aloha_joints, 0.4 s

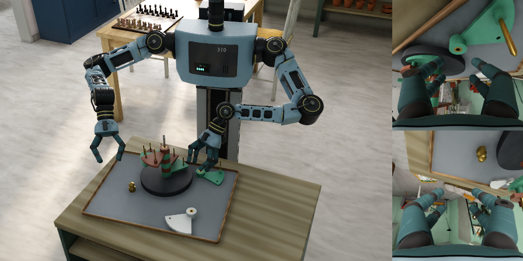R joints 30 66 -30 112 61 -55 -75, 571 -288 955, 66 24 -71, -34 94 0, 48, tips 19 -32 131, 19 33 131, -19 32 131, -19 -32 131. L joints 56 38 -81 123 33 -67 -40, 447 4 871, 49 -36 -79, 59 81 0, 48, tips 19 32 131, 19 -32 131, -19 -32 131, -19 32 131. Torso joints 680. Base. Camera 1602 237 1889, -79 -16 -59, -20 98 -1
[0.982, 0.663, -1.415, 2.139, 0.578, -1.176, -0.694, 0.43, 0.019, 0.032, 0.131, 0.019, -0.032, 0.131, -0.019, -0.032, 0.131, -0.019, 0.032, 0.131, 0.524, 1.153, -0.530, 1.954, 1.060, -0.964, -1.307, 0.43, 0.019, -0.032, 0.131, 0.019, 0.033, 0.131, -0.019, 0.032, 0.131, -0.019, -0.032, 0.131, 0.680, 0.000, 0.000, 0.000]

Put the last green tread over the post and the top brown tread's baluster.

[0.929, 0.649, -1.451, 2.079, 0.503, -1.112, -0.689, 0.21, 0.019, 0.021, 0.131, 0.019, -0.020, 0.131, -0.019, -0.019, 0.131, -0.019, 0.019, 0.131, 0.524, 1.153, -0.530, 1.953, 1.061, -0.964, -1.308, 0.43, 0.019, -0.032, 0.131, 0.019, 0.033, 0.131, -0.019, 0.032, 0.131, -0.019, -0.032, 0.131, 0.680, 0.000, 0.000, 0.000]
